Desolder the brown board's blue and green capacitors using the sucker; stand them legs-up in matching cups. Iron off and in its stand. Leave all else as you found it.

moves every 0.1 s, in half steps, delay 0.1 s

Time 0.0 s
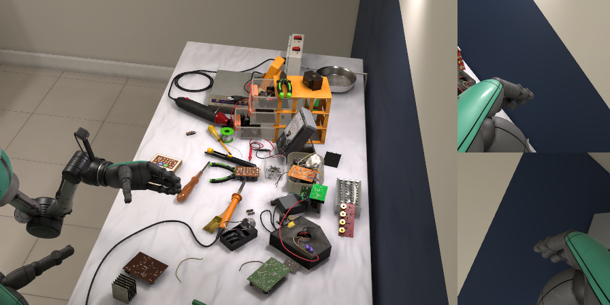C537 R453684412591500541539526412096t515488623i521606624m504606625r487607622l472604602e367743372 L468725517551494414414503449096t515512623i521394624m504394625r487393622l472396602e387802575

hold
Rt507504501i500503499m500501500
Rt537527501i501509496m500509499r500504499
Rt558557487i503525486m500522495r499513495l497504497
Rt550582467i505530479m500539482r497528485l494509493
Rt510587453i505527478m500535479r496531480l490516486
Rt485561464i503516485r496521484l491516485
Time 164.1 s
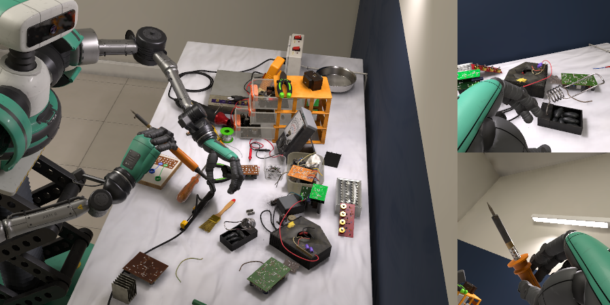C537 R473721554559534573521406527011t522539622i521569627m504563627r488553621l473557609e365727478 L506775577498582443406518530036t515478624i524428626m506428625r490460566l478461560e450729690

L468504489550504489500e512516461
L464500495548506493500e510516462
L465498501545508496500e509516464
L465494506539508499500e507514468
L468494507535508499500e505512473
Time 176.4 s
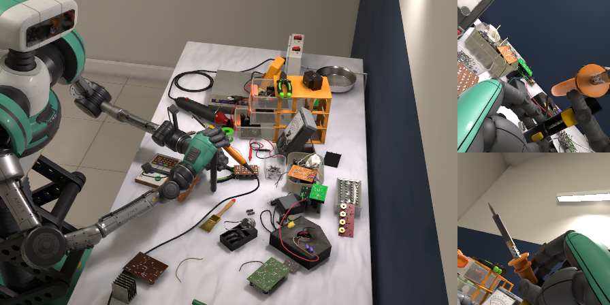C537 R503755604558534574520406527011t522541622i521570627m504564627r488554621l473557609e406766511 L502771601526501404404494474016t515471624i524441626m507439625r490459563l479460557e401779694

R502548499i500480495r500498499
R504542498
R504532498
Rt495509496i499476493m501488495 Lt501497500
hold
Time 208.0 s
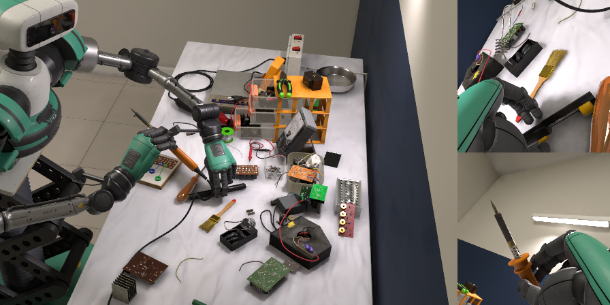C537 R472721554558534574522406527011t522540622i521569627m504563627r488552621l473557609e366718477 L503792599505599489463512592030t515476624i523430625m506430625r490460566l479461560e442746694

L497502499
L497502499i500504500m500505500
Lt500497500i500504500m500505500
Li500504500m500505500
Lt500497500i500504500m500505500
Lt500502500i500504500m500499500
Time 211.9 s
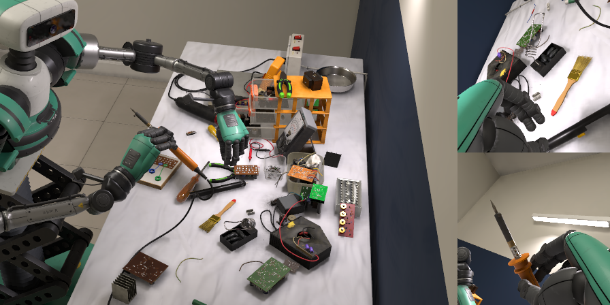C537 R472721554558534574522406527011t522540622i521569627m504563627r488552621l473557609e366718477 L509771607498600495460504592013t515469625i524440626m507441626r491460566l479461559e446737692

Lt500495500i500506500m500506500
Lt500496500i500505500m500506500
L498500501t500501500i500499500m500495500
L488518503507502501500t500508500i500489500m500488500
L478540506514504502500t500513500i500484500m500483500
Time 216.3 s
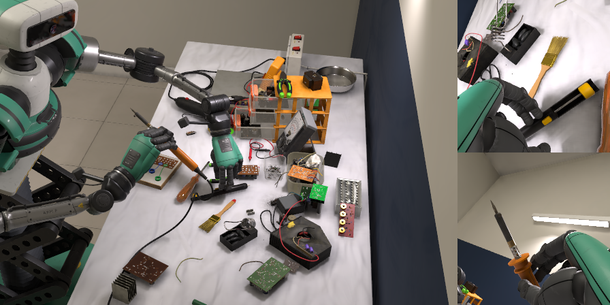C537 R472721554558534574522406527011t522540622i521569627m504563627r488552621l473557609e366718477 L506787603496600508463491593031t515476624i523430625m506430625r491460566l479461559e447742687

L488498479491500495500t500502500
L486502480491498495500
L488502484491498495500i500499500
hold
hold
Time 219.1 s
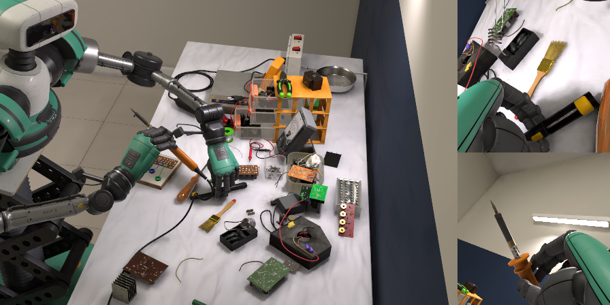C537 R472721554558534574522406527011t522540622i521569627m504563627r488552621l473557609e366718477 L504793599500600501461499592016t515471625i524440626m506439626r491460566l479461559e445746688

Lt501487496i499504498m500505498r500500497
Ll501500497
Li499505498m500506498r500500497
Li499506498r499500497l501499497
hold
Lr500500497l500500498
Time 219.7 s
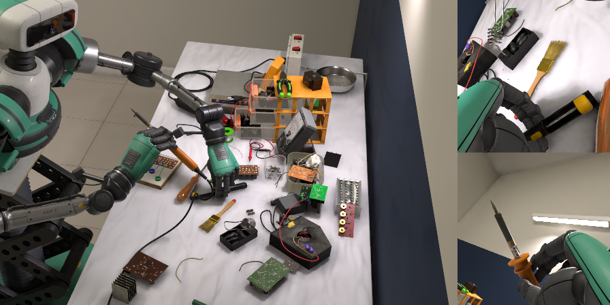C537 R472721554558534574522406527011t522540622i521569627m504563627r488552621l473557609e366718477 L504793599500600501461499592014t515469624i524440625m506440626r490460561l479460555e445746688

Ll500500498
Lr500499497l500500498
hold
Lr500499498l500499498
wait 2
L500490500r499499499l500499499
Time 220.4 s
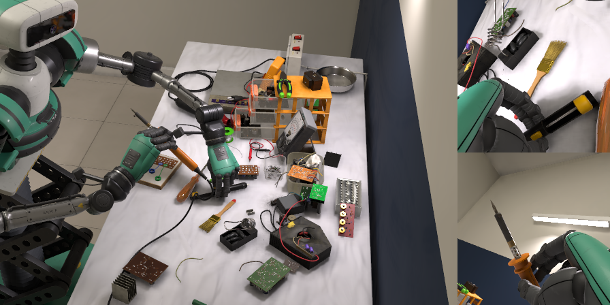C537 R472721554558534574522406527011t522540622i521569627m504563627r488552621l473557609e366718477 L504793599500600501461499592014t515469624i524440625m506440626r490459557l478459551e445746688

L502476499
L505454502
L508440507
L516426523
L524422537498500501500
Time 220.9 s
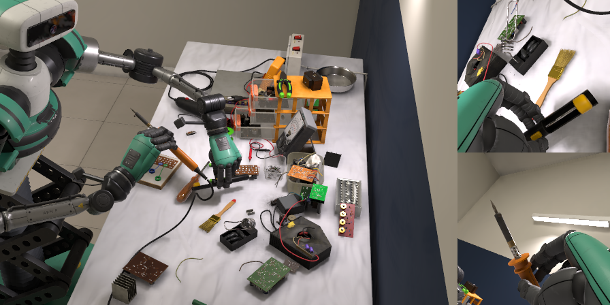C537 R472721554558534574522406527011t522540622i521569627m504563627r488552621l473557609e366718477 L505783600500600501461500592014t515469624i524440625m506440626r490458556l478458551e446743688

L532426547489494505500e501470524
L531438550482486509500
L524456542477480511500
L517472530474480515500
L513486523472480516500
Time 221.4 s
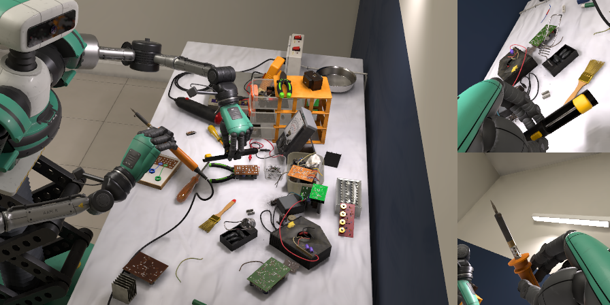C537 R472721554558534574522406527011t522540622i521569627m504563627r488552621l473557609e366718477 L512767611495599487451509587014t515469624i524440625m506440626r490458556l478458551e445738694

L511492519471478514500
L509494518471478514500
L508494516471478514500
L508494516471478514500
L508494516471480514500
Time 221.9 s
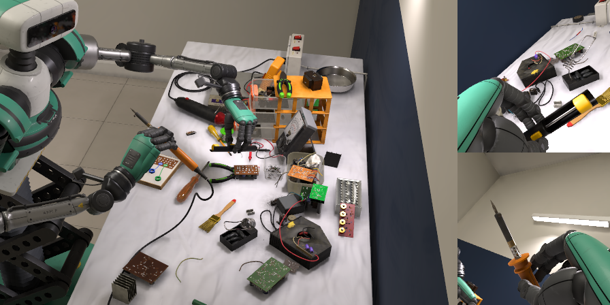C537 R472721554558534574522406527011t522540622i521569627m504563627r488552621l473557609e366718477 L515765614487590458432523569014t515469624i524440625m506440626r490458556l478458551e439743701

L508494516473480513500
L508496516473478513500
L505496515471478514500
L506494517471478514500
L507494514471480514500e477508518
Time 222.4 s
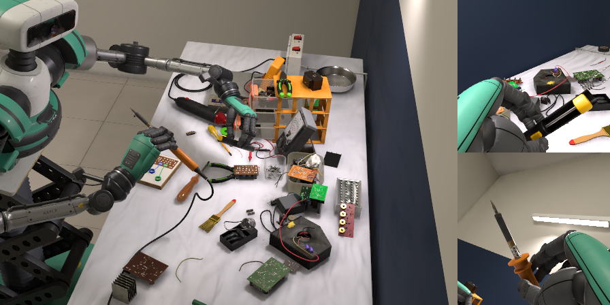C537 R472721554558534574522406527011t522540622i521569627m504563627r488552621l473557609e366718477 L516763617486576436418528550014t515469624i524440625m506440626r490458556l478458551e434746705

L507496514471480514500e477508516
L505496515471478514500
L505496515473478513500
L505498515473478513500
L506496513471478514500
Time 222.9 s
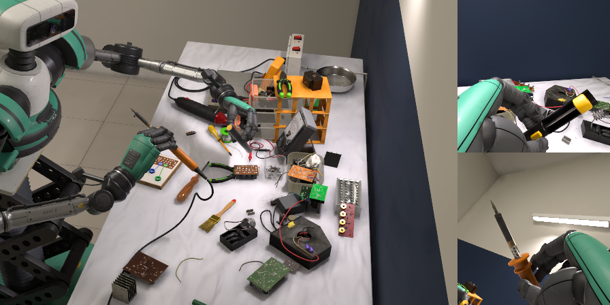C537 R472721554558534574522406527011t522540622i521569627m504563627r488552621l473557609e366718477 L519761620493556417407526526014t515469624i524440625m506440626r490458556l478458551e428749709

L504496513471480514500
L504494513470480512500m499507497r500499499
L504496513471478514500
L504496513473478513500
L503496512473480513500
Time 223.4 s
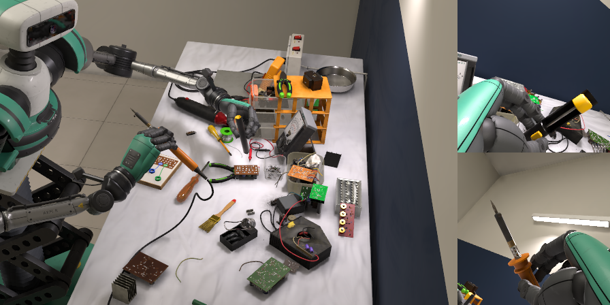C537 R472721554558534574522406527011t522540622i521569627m504563627r488552621l473557609e366718477 L521759623505532405402517501014t515469624i524440625m506440625r490457556l478458550e422752711

L503496512471480514500
L505496511471478514500
L504494509472480511500
L501494506483488506500
hold
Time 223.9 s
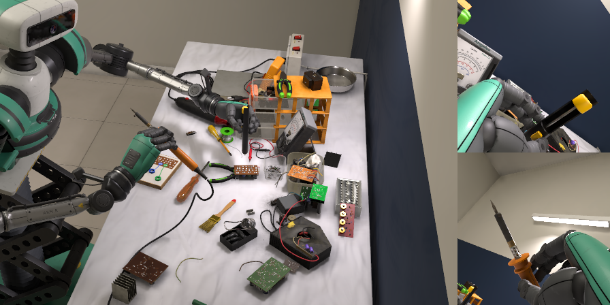C537 R472721554558534574522406527011t522540622i521569627m504563627r488552621l473557609e366718477 L522757626520510402402503481014t515469624i523440625m506440625r490457556l478458550e419752714

L500498500
L499500498500500500500
L500500500
R502502504499500503500
R513516518498504514500
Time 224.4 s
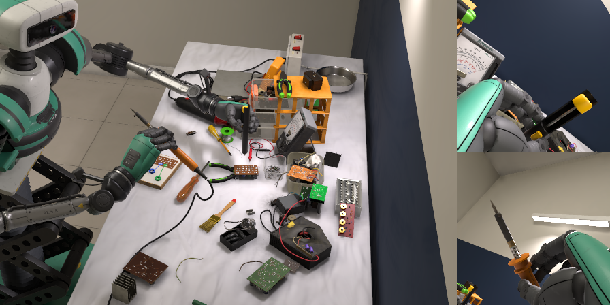C537 R472721554558535574522406527011t522540622i521569627m504563627r488552621l473557609e366718477 L523757626521509403402503480014t515469624i523440625m506440625r490457556l478458550e419752714

R526530536497510526500
R533538546496512533500
R533538546497514535500
R531540545495514536500
R525544548492514535500
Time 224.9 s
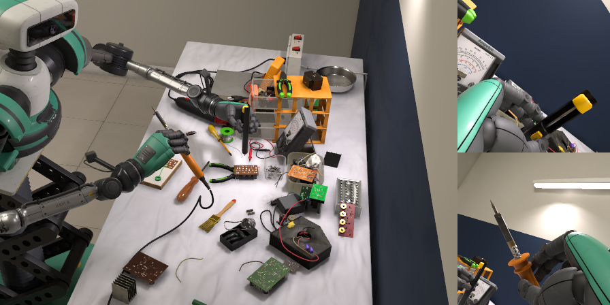C537 R480730564554551567547416526011t522540622i521569627m504563627r488552621l473557609e373721477 L523757626521509403402503480014t515469624i523440625m506440625r490457556l478458550e419752714

R521544548490512534500
R517548545490512534500
R518546542489514532500
R515548541487516533500
R514548538484516532500
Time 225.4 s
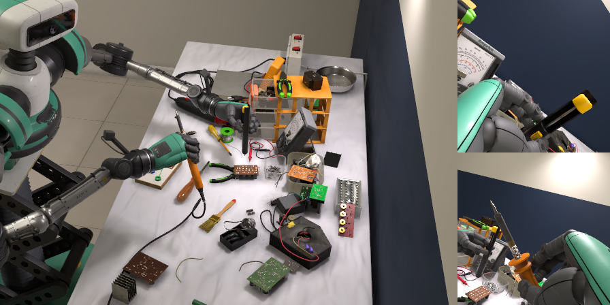C537 R485744575542571556573437526011t522540622i521569627m504563627r488552621l473557609e386734481 L523757626520509403402503480014t515469624i523440625m506440625r490457556l478458550e419752714

R511550537483516530500
R509550533482516527500
R508550530479518526500
R507548523476518525500
R507548519476518525500
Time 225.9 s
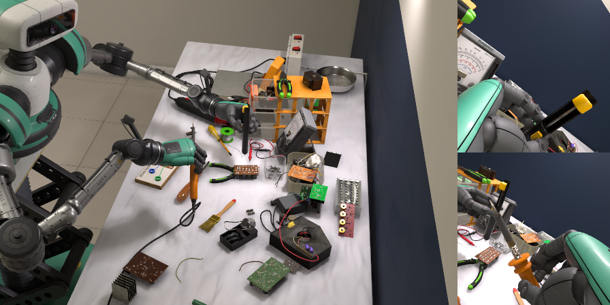C537 R487758584527588538590463522011t522540622i521569627m504564627r488552621l473557609e401743491 L523757626520509403402503480014t515469624i523440625m506440625r490457556l478458550e419752714

R504546513476518520500
R503542507474520519500
R504538503472520516500
R506534499471520514500 Lt500490498m500506497
R505530493470520512500
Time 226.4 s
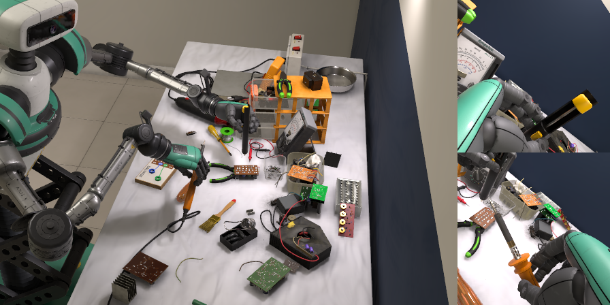C537 R488770585515598512598483511011t522540622i521569627m504564627r488552621l473557609e414746502 L523757626520509403402503480014t515469624i523440625m506440625r490457556l478458550e419752714

R505524491469522508500
R505520487469522506500
R504518485469520504500
R506522484470520501500
R504532485471520500500
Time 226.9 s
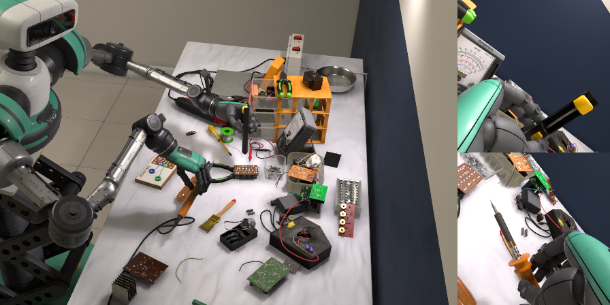C537 R489776580509598483599491496011t522540622i521569627m504564627r488552621l473557609e424746512 L523757626520509403402503480014t515470625i523441625m506441625r490457556l478458550e419752714

R502540490482512500500e512502521
R500546496491504500500
R501548497
R499546498
R498528501
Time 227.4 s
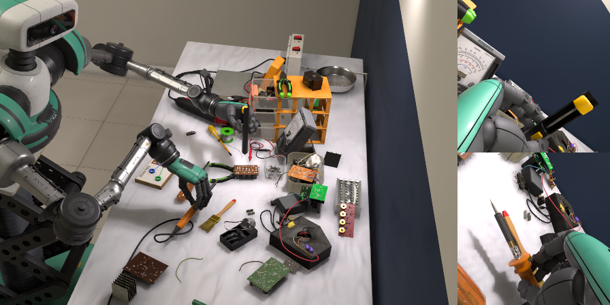C537 R490788578507595471599490489011t522540622i521569627m504564627r488552621l473557609e426748517 L523757626520509403402503480014t515470625i523441625m506441625r490457556l478458550e419752714

R498510501
Rt500518492m500495498
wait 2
R500500500
R500504500
R500504500
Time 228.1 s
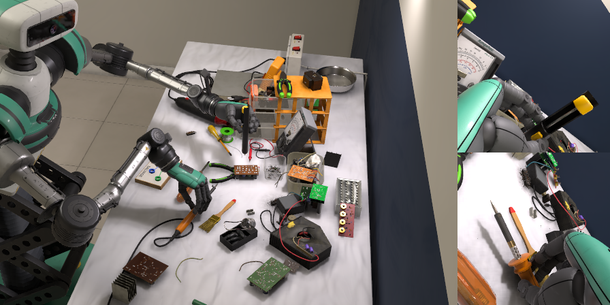C537 R490790578507595471599490490011t522540622i521569627m504564627r488552621l473557609e425749517 L523757626520509403402503480014t515470625i523441625m506441625r490457556l478458550e419752714

R500504500
R500506500
R500506500
R500498500
hold
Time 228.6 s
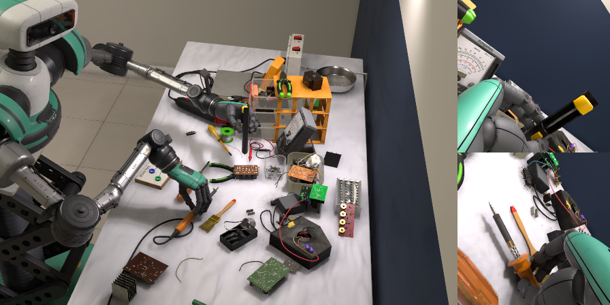C537 R490791578507595471599489489011t523540622i521569627m504563627r488553621l473557609e425750517 L522757626520509403402503480014t515470625i523441625m506441625r490457556l478458550e419752714

R500498500
hold
hold
hold
hold
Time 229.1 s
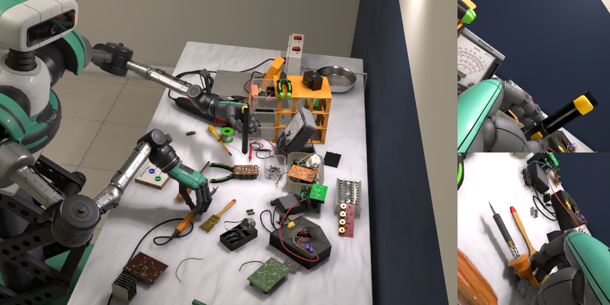C537 R490791578507595471599490490011t523540622i521569627m504563627r488553621l473557609e425750517 L523757626520509403402503480014t515470625i523441625m506441625r490457556l478458550e419752714

R498502501t500514494i500487497m500497499 Lt501489497m500505498
R497504499t500505498i500495499m500499499
Rt500499500i500501500m500501500r500501500
Rt500499500i500501500m500501500r500501500l500502500
Rt500498500i500501500m500502500r500502500l500503500
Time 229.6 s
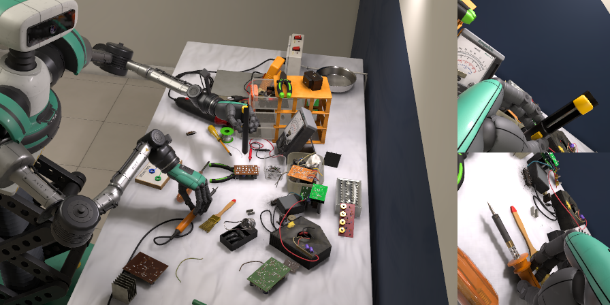C537 R490791578507595471599489490014t523539622i521571627m503565627r488553621l473557609e425750517 L523757626520509403402503480014t515470625i523441625m506440625r490457556l478458550e419752714

R500502500t500498500i500502500m500502500r500503500l500504500
Rt498493501i500504499m500506499r500508500l500508500
R502500499t495485502i500506498m500509499r500516501l500513501
R502498499502502499500t494484502m501509499r500520500l500512501
R502496499504506500500t495488501i500502499m501505499r500514500l500511500
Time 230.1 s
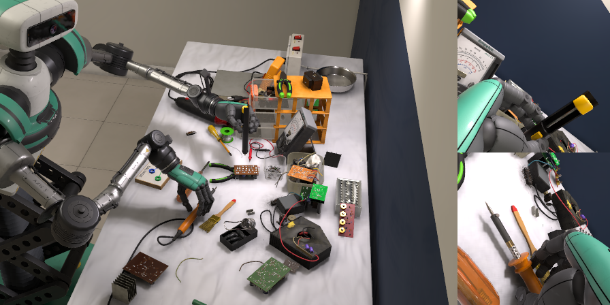C537 R490792578507596471599490489035t519525624i521577626m503574626r488570622l473571610e425750517 L523757626520509403402503480014t515470625i523441625m506440625r490457556l478458550e419752714

R502494499509510500500t497494500i500499499
R502492499515516499500t498497500i500498500r500501500
R502490499521522499500i500499500l500502500
R504490498524524499500
R501492497524524499500
